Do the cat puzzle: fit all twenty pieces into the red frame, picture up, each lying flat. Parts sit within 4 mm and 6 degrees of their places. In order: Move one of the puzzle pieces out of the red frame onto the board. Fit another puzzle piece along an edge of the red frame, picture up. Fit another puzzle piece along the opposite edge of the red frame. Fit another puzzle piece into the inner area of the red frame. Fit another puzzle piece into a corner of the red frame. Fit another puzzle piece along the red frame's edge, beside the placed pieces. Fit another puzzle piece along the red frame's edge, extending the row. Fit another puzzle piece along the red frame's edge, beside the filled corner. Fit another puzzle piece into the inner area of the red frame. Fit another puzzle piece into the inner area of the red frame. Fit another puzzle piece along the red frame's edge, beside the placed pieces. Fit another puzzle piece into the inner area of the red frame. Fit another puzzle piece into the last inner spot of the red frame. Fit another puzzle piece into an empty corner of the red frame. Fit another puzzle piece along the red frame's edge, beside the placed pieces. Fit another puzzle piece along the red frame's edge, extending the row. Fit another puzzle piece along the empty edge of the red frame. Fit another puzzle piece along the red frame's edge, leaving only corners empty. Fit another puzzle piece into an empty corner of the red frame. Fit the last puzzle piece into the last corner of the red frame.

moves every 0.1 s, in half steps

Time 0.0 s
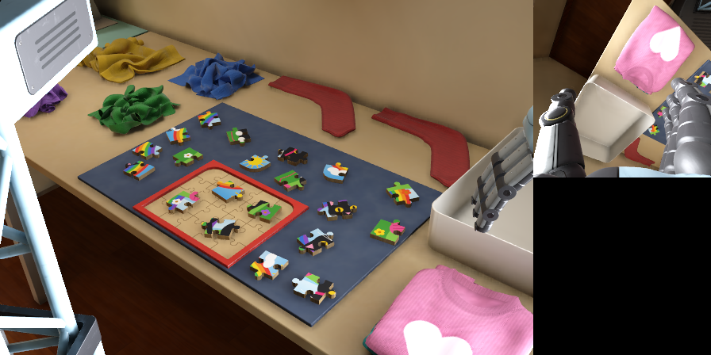C534 R593634420500600500402500518152t500408676i530590678m500590678r470590678e533472382

hold
Ri500503499r500503499
Ri500513494r500513494
Ri500520490r500520490
Ri500528482r500528482
Ri500522485r500522485
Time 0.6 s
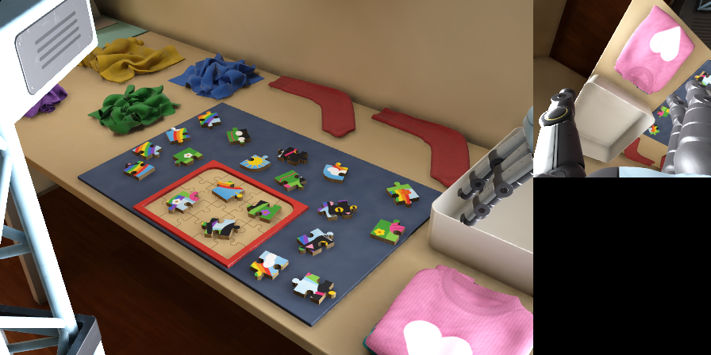C534 R593634420500600500402500518152t500407676i530613666m500590678r470613666e533472382

Ri500515489r500515489
Ri500507494r500507494
hold
Ri500501499r500501499
R496500501500502500500t500504500m500497500
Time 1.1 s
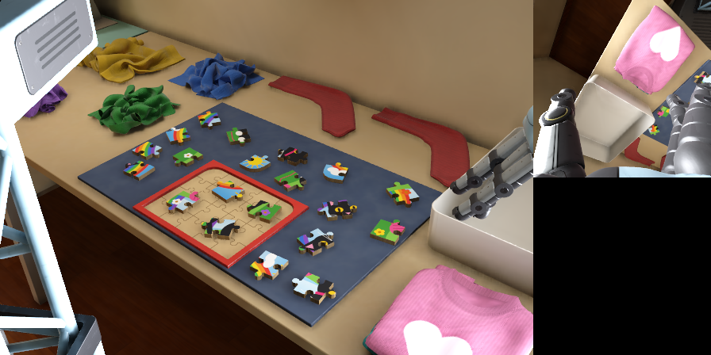C534 R593634420500600500402500519152t500407676i530621660m500590678r470621660e533472382

R490500506500506500500t500507500m500493500
R478500515500516500500t500510500m500490500
R461502525500528500500t500511500m500490500
R438506536500544500500t500510499m500490499
R418508548500560500500t500508499m500489499
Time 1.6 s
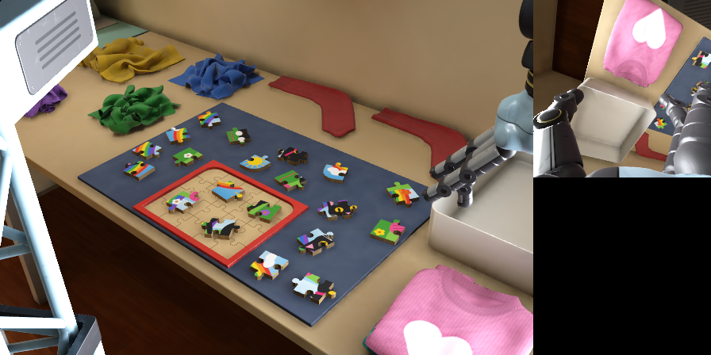C534 R582635426500600501410500543129t500422676i530623659m500575678r470623659e532468389

R401512558500570500500t500507499m500489499
R394516565500576500500t500506500m500490500
R392520564500578502500t500507500m500490500
R392522564500578502500t500507500m500489500
R394526565500578502500t500508500m500488500
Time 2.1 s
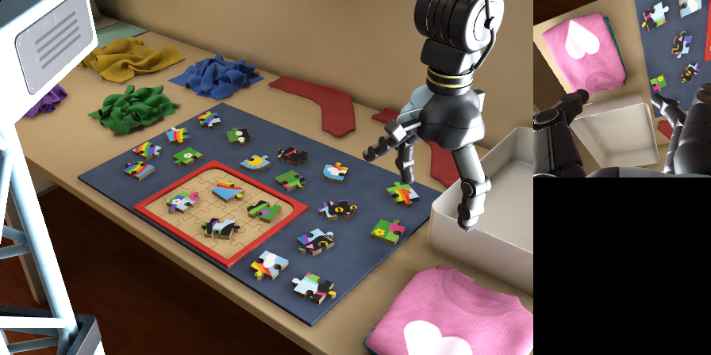C534 R555640443500600501459499591104t500431676i530623659m500559678r470623659e524461419

R394526565500578500500t500509500m500488500
R392528564500578500500t500509500m500488498
R392530564502578500500t500509500m500488493
R392534564502576500500t500509500m500488488
R392534564502576500500t500509500m500489485
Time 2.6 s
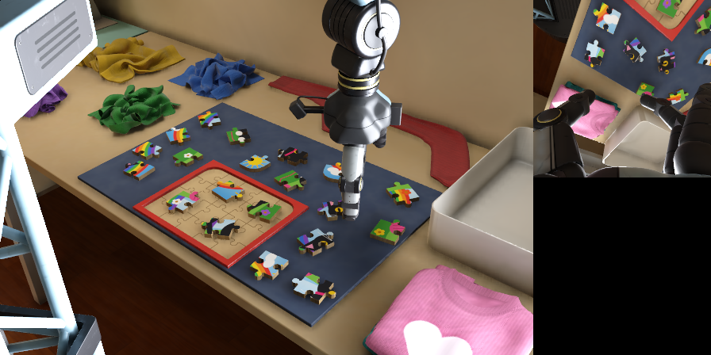C534 R527648460501600501528498596073t500443676i530623659m500539669r470623659e514463447

R389536566500578502500t500509500m500496493
R391536566500578500500t500509497m500497494
R392538564500576500500t500511491
R394540565502576500500t500512487
R392542564502578500500t500511485e472544557
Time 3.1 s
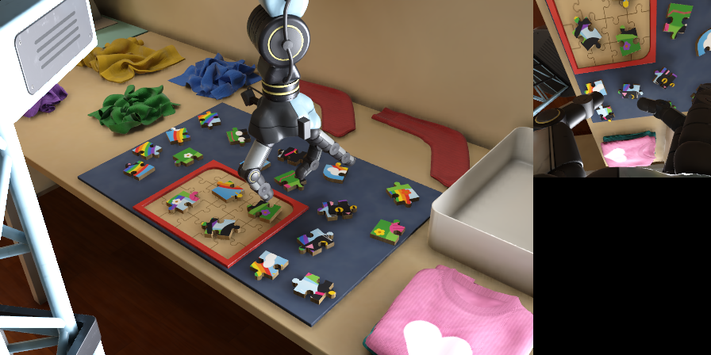C534 R499658476502600501584498554052t500459667i530623659m500534660r470623659e502472469

R392542564502578500500t500507495i500501499m500496498r500501499e473548553
R392542564500578500500t500505502i500498501m500489496r500498501e476552548
R391544566500576500500t500497501i500502498m500501500r500502498e481558543
R392546564502576500500t500500495e490566535
R394546565502578499500i500503497r500503497e497574528
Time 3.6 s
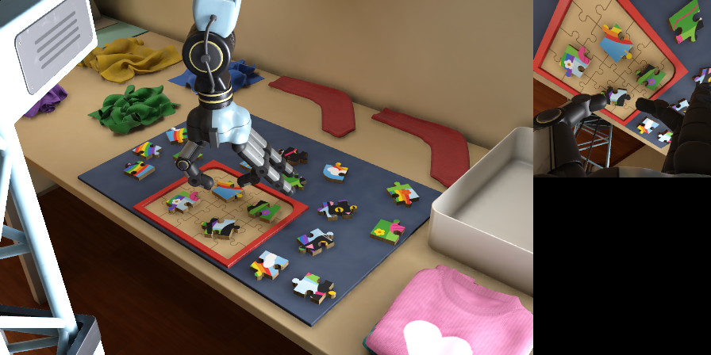C534 R473668492502600499600498493044t500463662i530620661m500531659r470620661e495486482

R399546562502574499500i500505496m500503501r500505496e501576523
R408542558502566500500e502574519
R425534546502554500500i500503497r500503497e501566513
R447524532502540500500i500504496r500504496e502548507
R467516519502524500500i500504496r500504496e503530503
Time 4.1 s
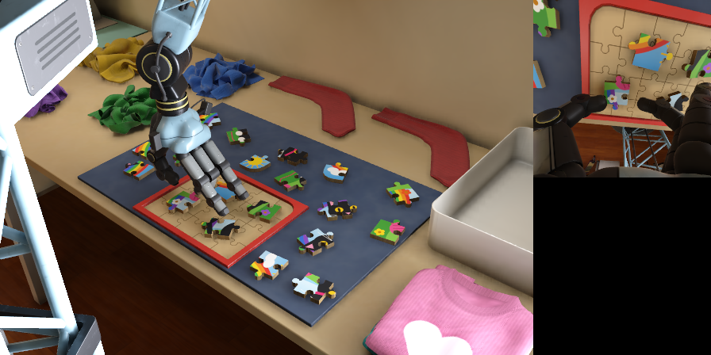C534 R451678505502600498579497439046t500464657i530620661m500534660r470620661e494503488

R486506509i500505496r500505496e504516499
R495502503
R502500500500500500500i500504496r500504496
Ri500501499r500501499
hold
R500500500
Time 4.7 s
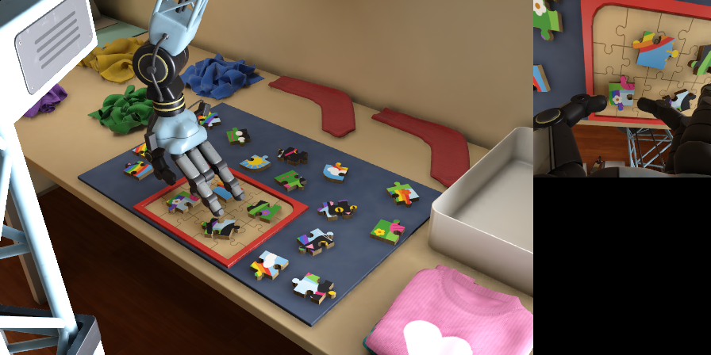C534 R450679506502600498578497437047t500464657i530625657m500534660r470625657e494505488

hold
hold
R498512500
R497524497
R499532498
R499530498m500498500
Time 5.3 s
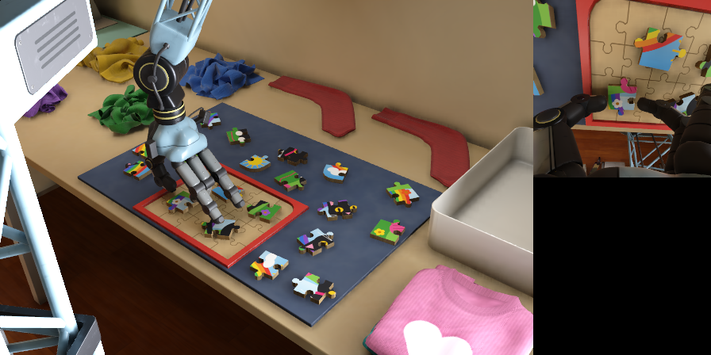C534 R449684505502600498578497437046t500464657i530625657m500534660r470624657e494509488

R500520500t500504500m500495500
R500512500
Rm500495500
Rt500501500m500499500
Rt500502500i500498502m500498499r500498502
Ri500496503r500496503
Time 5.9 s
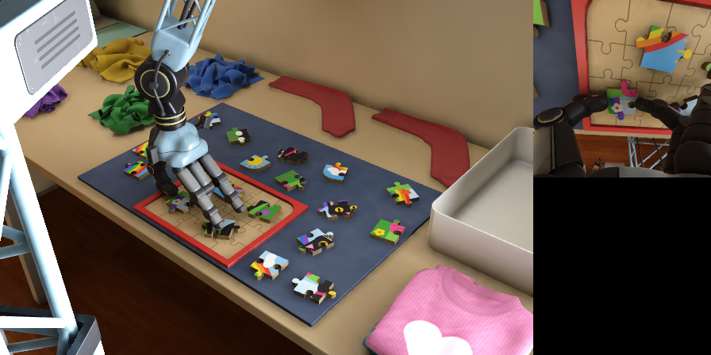C534 R449686505502600498578497437041t500466658i530624657m500530660r470624657e494512489

Ri500496504r500496504
R500494500
R498488500i500495504m500497499r500495504
R498476501500496502500i500497502r500497502
R496468501500488502500
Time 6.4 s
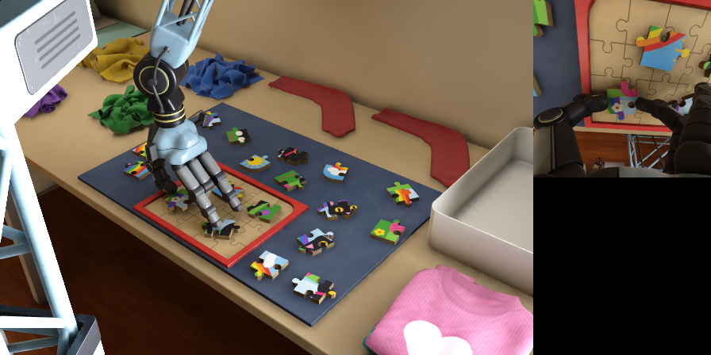C534 R449684505502600498578498438041t500467658i530617663m500531660r470617663e494509489

R493466504500472500500i500498502r500498502
R486474505500456500500
R480482507500436500500e447464532
R475488508500422500500i500502498r500502498e433468539
R470494511500410500500e414470547
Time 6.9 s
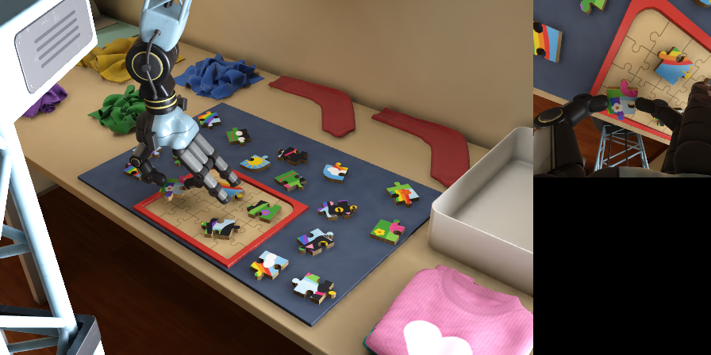C534 R445678507502600500598498479040t500467658i530616664m500531660r470616664e483500495

R470498511498406500500e399474550
R469500511498404500500e396478547
R470498513500404498500e404480538
R470498511500402498500
R470500511500404500500
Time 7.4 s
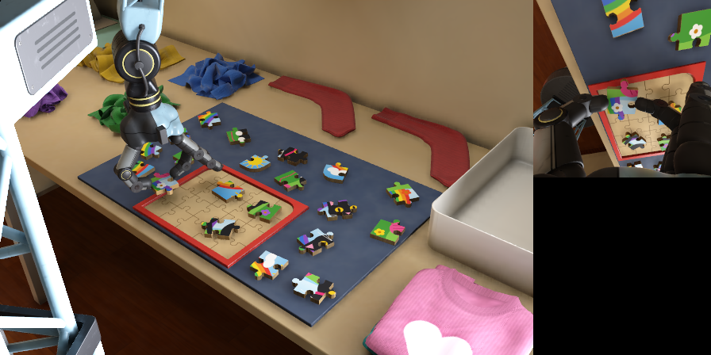C534 R437677510502600502578497562040t500467658i530615665m500531660r470615665e458494506

R469500511498404500500
R470500511498404500500
R470498511500404500500
R472498512500404500500
R470500511500404500500
